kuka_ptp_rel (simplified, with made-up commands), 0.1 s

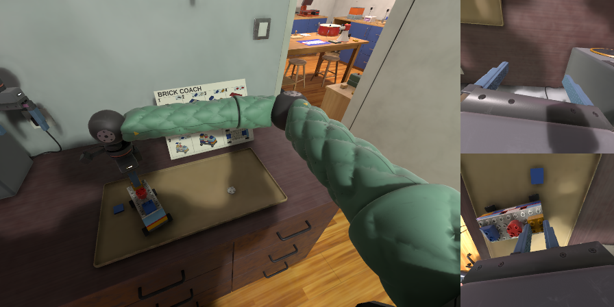R joints 83 10 -89 104 -98 91 -23, 617 207 119, 0 1 -100, 89 45 1, 24. L joints 80 66 -67 96 -93 104 -151, 774 520 262, 0 0 -100, 0 100 0, 110. Torso joints 642. Camera 145 -12 608, 73 -16 -66, -21 -98 1

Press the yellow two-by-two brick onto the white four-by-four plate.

R: PTP_REL {A1 0.09, A2 -0.04, A3 0.08, A4 -0.08, A5 0.11, A6 0.07, A7 -0.05}
R: GRIP(0.1)
